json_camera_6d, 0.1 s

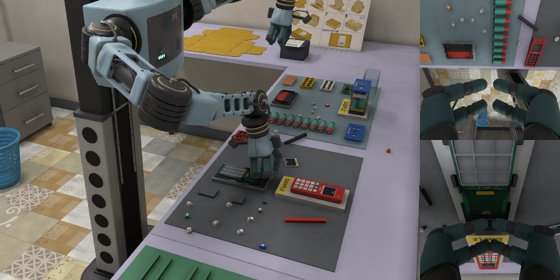R 162 103 1219, 26 90 36, 39 -44 81, 4, tips 19 -10 110, 19 10 110, -19 6 109, -19 -7 109. L 223 -308 1500, -11 85 51, -39 44 -81, 7, tips 19 12 109, 19 -12 109, -19 -12 109, -19 12 109. Base. Camera 1492, 0 -88 -48
{"right": {"position": [0.162, 0.103, 1.219], "rotation": [-0.882, 0.073, 0.465, 0.391, -0.439, 0.809], "gripper": 0.004, "thumb": [0.019, -0.010, 0.110], "index": [0.019, 0.010, 0.110], "middle": [-0.019, 0.006, 0.109], "ring": [-0.019, -0.007, 0.109]}, "left": {"position": [0.223, -0.308, 1.500], "rotation": [0.914, 0.290, -0.282, -0.389, 0.436, -0.811], "gripper": 0.007, "thumb": [0.019, 0.012, 0.109], "index": [0.019, -0.012, 0.109], "middle": [-0.019, -0.012, 0.109], "ring": [-0.019, 0.012, 0.109]}, "base": [0.000, 0.000, 0.000]}

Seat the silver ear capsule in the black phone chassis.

{"right": {"position": [0.163, 0.103, 1.218], "rotation": [-0.882, 0.074, 0.466, 0.391, -0.439, 0.809], "gripper": 0.000, "thumb": [0.019, -0.007, 0.108], "index": [0.019, 0.006, 0.108], "middle": [-0.019, 0.005, 0.107], "ring": [-0.019, -0.006, 0.108]}, "left": {"position": [0.223, -0.308, 1.500], "rotation": [0.914, 0.290, -0.282, -0.389, 0.436, -0.811], "gripper": 0.007, "thumb": [0.019, 0.012, 0.109], "index": [0.019, -0.012, 0.109], "middle": [-0.019, -0.012, 0.109], "ring": [-0.019, 0.012, 0.109]}, "base": [0.000, 0.000, 0.000]}
